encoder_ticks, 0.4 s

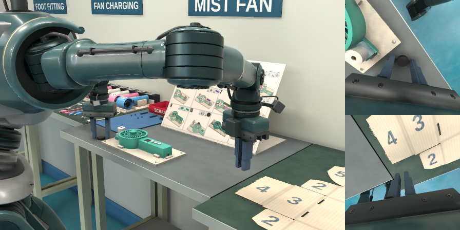R joints 106 64 -118 104 -86 76 -144, 439 -339 98, 0 0 -100, 3 -100 0, 10. L joints 94 69 -125 134 -111 67 -59, 294 265 15, 0 0 -100, -80 60 0, 38. Torso joints 372. Base. Camera -109 -980 452, 47 84 -27, 87 -49 0
3256,2781,708,3233,1066,2908,408,10,3123,2833,629,3570,787,2815,1382,38,372,0,0,2048

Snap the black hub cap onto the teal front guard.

3256,2781,708,3233,1066,2908,407,10,3123,2833,629,3570,788,2815,1382,0,372,0,0,2048
